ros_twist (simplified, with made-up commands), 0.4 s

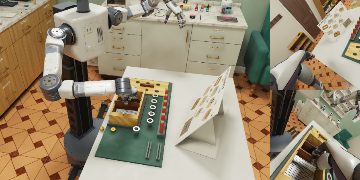R 497 -150 956, -2 9 -100, -45 89 9, 0, tips 15 39 124, 24 54 126, 6 54 125, -10 43 56, -22 42 51. L 403 425 1193, 0 0 -100, -100 0 0, 96, tips 15 12 123, 21 -106 124, 4 -106 125, -13 -107 122, -28 -104 102. Base. Camera 1189 -981 1810, -50 64 -58, 78 62 2

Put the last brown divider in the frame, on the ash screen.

right_twist: {linear: {x: 0.001, y: 0.000, z: -0.057}, angular: {x: 0.00, y: 0.00, z: 0.00}}
right_gripper: {position: 0.000}
right_thumb: {thumb_x: 0.000, thumb_y: 0.000, thumb_z: 0.000}
right_index: {index_x: 0.000, index_y: 0.000, index_z: 0.000}
right_middle: {middle_x: 0.000, middle_y: 0.000, middle_z: 0.000}
right_ring: {ring_x: 0.000, ring_y: 0.000, ring_z: 0.000}
right_little: {little_x: 0.000, little_y: 0.000, little_z: 0.000}
left_twist: {linear: {x: 0.000, y: 0.000, z: 0.000}, angular: {x: 0.00, y: 0.00, z: 0.00}}
left_gripper: {position: 0.096}
left_thumb: {thumb_x: 0.000, thumb_y: 0.000, thumb_z: 0.000}
left_index: {index_x: 0.000, index_y: 0.000, index_z: 0.000}
left_middle: {middle_x: 0.000, middle_y: 0.000, middle_z: 0.000}
left_ring: {ring_x: 0.000, ring_y: 0.000, ring_z: 0.000}
left_little: {little_x: 0.000, little_y: 0.000, little_z: 0.000}
cmd_vel: {linear: {x: 0.000, y: 0.000}, angular: {z: 0.000}}
